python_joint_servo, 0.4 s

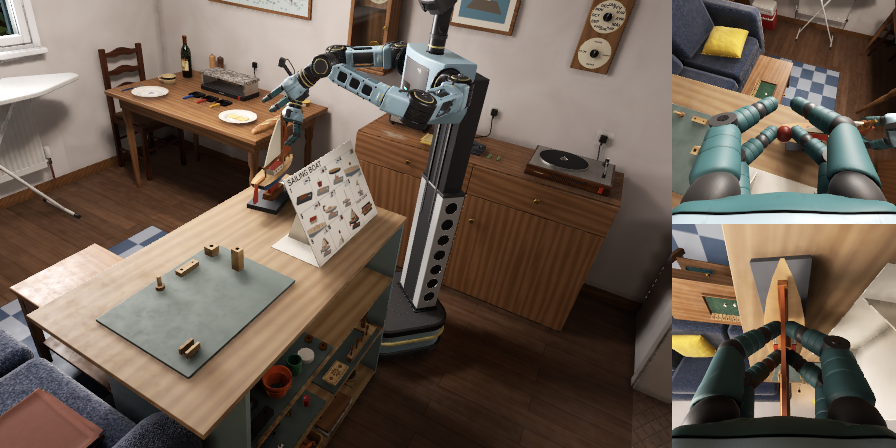R joints 81 33 -93 82 -95 56 86, 581 -70 195, 25 34 -91, -80 60 0, 0, tips 19 -8 131, 19 7 131, -19 7 130, -19 -7 131. L joints 88 42 -72 81 -100 57 -81, 684 153 429, 65 -41 -65, -51 -86 3, 12, tips 19 14 131, 19 -14 131, -19 -14 131, -19 15 131. Torso joints 899. Base. Camera 941 1607 924, -28 -79 -54, -96 28 8
right.servo_j([1.412, 0.573, -1.629, 1.437, -1.653, 0.972, 1.503])
right.gripper.move(0.000)
right.move_thumb(0.019, -0.008, 0.131)
right.move_index(0.019, 0.007, 0.131)
right.move_middle(-0.019, 0.007, 0.130)
right.move_ring(-0.019, -0.007, 0.131)
left.servo_j([1.539, 0.726, -1.257, 1.407, -1.745, 0.992, -1.414])
left.gripper.move(0.012)
left.move_thumb(0.019, 0.014, 0.131)
left.move_index(0.019, -0.014, 0.131)
left.move_middle(-0.019, -0.014, 0.131)
left.move_ring(-0.019, 0.015, 0.131)
torso.move(0.899)
base.move(0.000, 0.000, 0.000)

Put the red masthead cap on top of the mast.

right.servo_j([1.384, 0.563, -1.638, 1.416, -1.667, 0.945, 1.495])
right.move_thumb(0.019, 0.004, 0.125)
right.move_index(0.019, -0.016, 0.118)
right.move_middle(-0.019, -0.015, 0.117)
right.move_ring(-0.019, 0.017, 0.116)
left.move_thumb(0.019, 0.014, 0.132)
left.move_middle(-0.019, 0.004, 0.122)
left.move_ring(-0.019, -0.003, 0.123)
